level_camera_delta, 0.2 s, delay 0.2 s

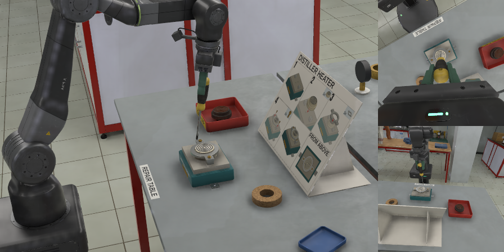R -16 733 1657, -17 99 2, 12 0 99, 31. Base. Camera 1007, -3 46 89, 100 7 0

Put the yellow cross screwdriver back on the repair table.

R481514568495418519469 B500500500
